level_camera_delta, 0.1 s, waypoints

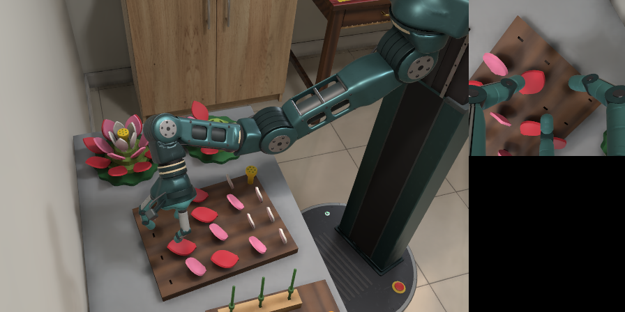R -120 931 634, -14 98 -11, -57 1 82, 64, tips 0 -40 153, 34 20 152, -35 20 153. Base. Camera 1057, 2 74 68, 100 -3 0

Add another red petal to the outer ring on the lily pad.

R500511491498492497500t500500500i499500500m499500500 B500500500
